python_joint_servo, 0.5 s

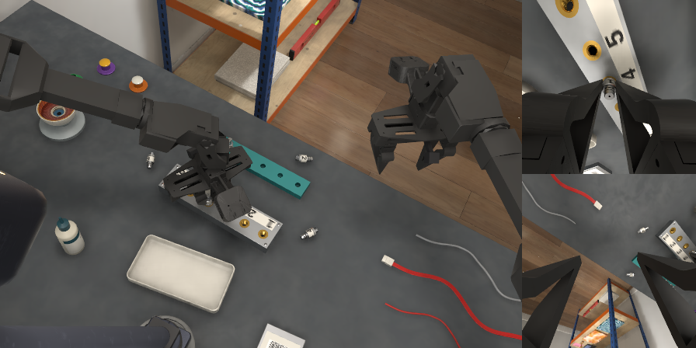R joints 36 8 82 3 90 1, 376 -226 211, -4 4 -100, -58 81 6, 66. L joints 63 27 89 0 64 -63, 270 60 37, 1 -1 -100, 81 -58 1, 15. Camera -163 -172 882, 52 17 -84, 41 -91 8
right.servo_j([0.629, 0.143, 1.436, 0.056, 1.576, 0.011])
right.gripper.move(0.066)
left.servo_j([1.098, 0.463, 1.553, -0.003, 1.115, -1.094])
left.gripper.move(0.015)

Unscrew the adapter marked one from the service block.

left.servo_j([1.096, 0.466, 1.545, -0.008, 1.120, -0.054])
left.gripper.move(0.012)
